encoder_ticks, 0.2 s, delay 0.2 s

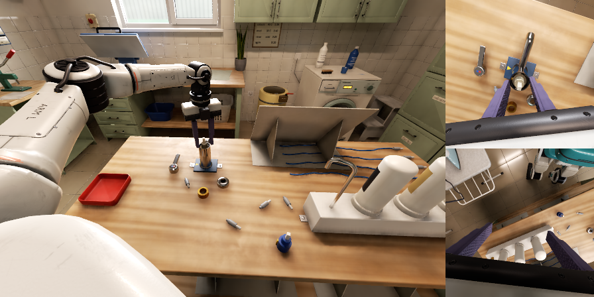R joints 154 33 -126 72 -43 112 -149, 418 -268 480, 0 0 -100, 0 100 0, 128. L joints 104 51 -113 65 -77 84 69, 550 428 130, 0 0 -100, 83 -55 0, 46. Torso joints 390. Head 35 38. Camera 141 50 532, 64 45 -62, 58 -82 0
3805,2423,618,2862,1553,3324,352,128,3235,2627,765,2792,1173,2999,2828,46,390,2448,2481

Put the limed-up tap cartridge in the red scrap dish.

3804,2423,618,2861,1553,3324,352,128,3235,2628,764,2794,1172,2998,2829,12,390,2448,2481
